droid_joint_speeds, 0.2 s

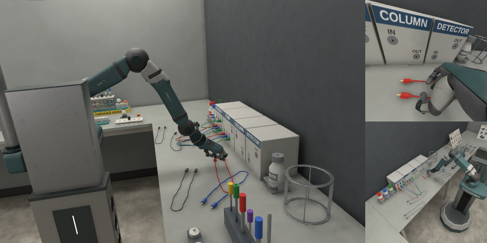R joints 91 55 101 -16 44, 86 -616 38, 41 -19 -89, -57 -82 -9, 14, tips 17 27 106, 17 68 108, 6 43 74. Torso joints 690. Base. Camera -998 -322 588, 95 -13 -30, -16 -98 -8

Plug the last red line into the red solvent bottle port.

[-0.09, 0.12, 0.09, -0.42, -0.33, 0.85, 0.000, 0.000, 0.000, 0.000, 0.000, 0.000, 0.000, 0.000, 0.000, 0.000, 0.000, 0.000, 0.00]
